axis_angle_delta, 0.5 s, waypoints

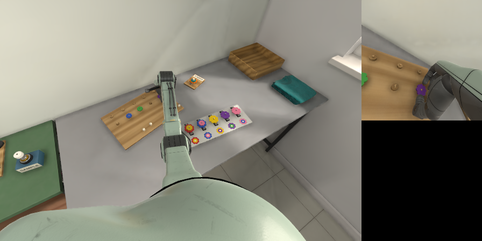R 693 433 16, 0 0 -100, 74 67 0, 20, tips 22 29 129, 23 84 130, 8 53 89, -13 49 79. Base. Head 24 54. Camera 97 30 740, 54 24 -81, 41 -91 0

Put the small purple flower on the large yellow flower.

position: 0.0 0.0 0.0; rotation: 0.00 0.02 1.00 0.2; gripper: 1.3; thumb: 0.0 0.5 0.0; index: 0.0 -0.7 0.0; middle: 0.0 0.0 0.0; ring: 0.0 0.0 0.0
base: 0.0 0.0 0.0
